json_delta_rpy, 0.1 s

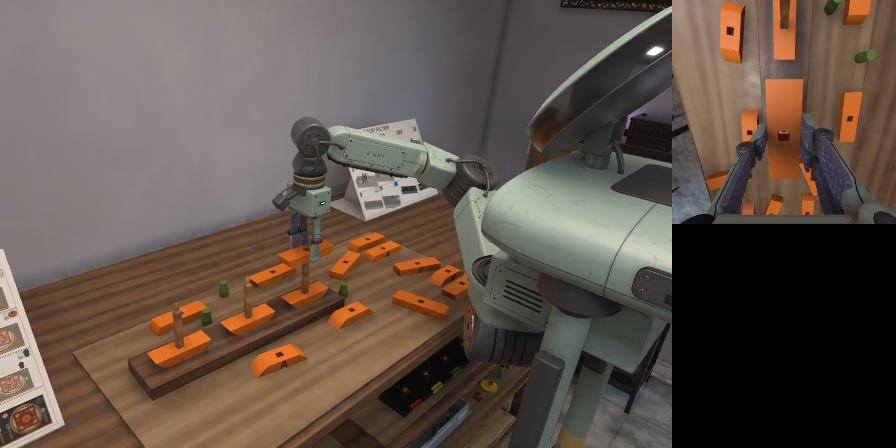R 659 44 167, 0 0 -100, 100 -3 0, 37. Base. Camera -35 686 654, 63 -66 -41, -71 -71 6

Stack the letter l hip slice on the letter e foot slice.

{"arm": {"position": {"x": 0.2, "y": -0.1, "z": -13.2}, "grip": 0.24}}
